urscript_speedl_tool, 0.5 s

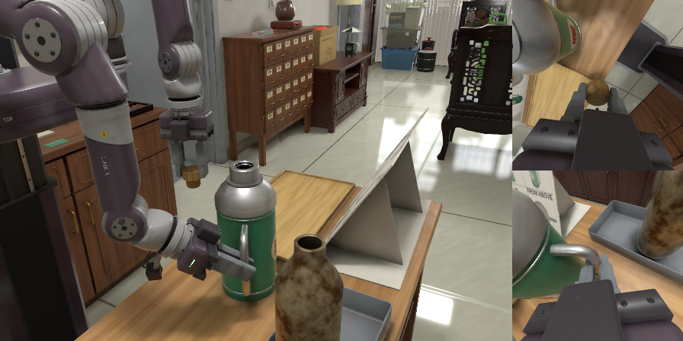R -33 452 601, 80 58 16, 17 3 -98, 13. L -142 344 790, 1 100 -1, -98 2 21, 39. Base. Camera 565, -1 40 91, 100 3 0

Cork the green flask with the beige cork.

speedl(in_tool([0.000, 0.000, -0.001, 0.00, 0.00, 0.00]), a=5) # right
rq_move(255) # right
speedl(in_tool([0.048, -0.089, -0.176, 0.00, 0.01, -0.71]), a=5) # left
rq_move(174) # left
set_base([0.000, 0.000, 0.000])
